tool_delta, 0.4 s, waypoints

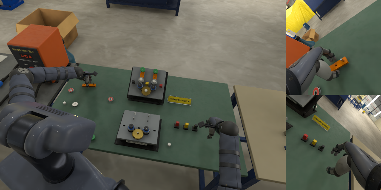R 377 806 482, 0 100 0, 21 0 98, 48, tips 15 15 124, 24 78 126, 6 78 125, -10 40 65, -21 39 59. L -358 914 924, 0 100 -1, 4 -1 -100, 39, tips 15 -20 124, 24 -73 125, 6 -73 125, -10 -40 66, -22 -40 59. Base. Camera 938, 3 74 67, 100 -4 0

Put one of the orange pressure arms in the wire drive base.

R500499500500500500501t500499500i499500499m500500500r500500500l500500500 L500500510501500501499t500500500i499500500m500499500r500500500l500500500 B500500500
